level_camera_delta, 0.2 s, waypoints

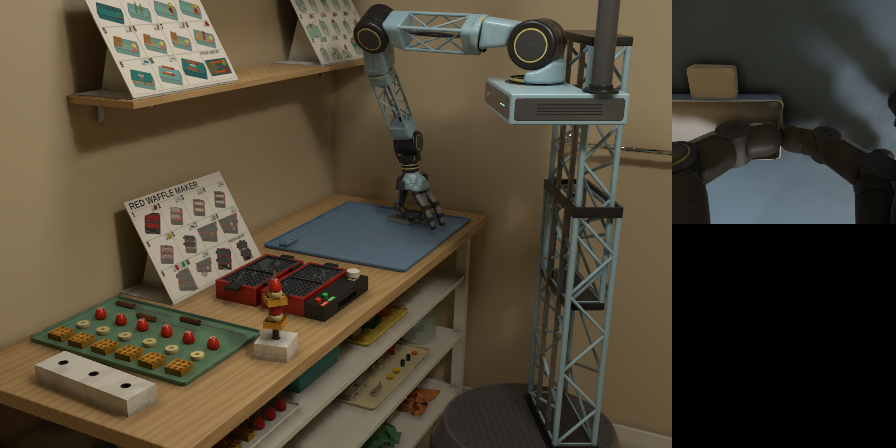R 276 806 2670, 9 99 -8, 76 -12 -64, 0, tips 0 -14 158, 30 95 176, 0 6 160, -30 96 176. Camera 825, 0 29 96, 100 0 0

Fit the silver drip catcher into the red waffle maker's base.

R500492501500500500507t500495500i500514492m500508500r500512493
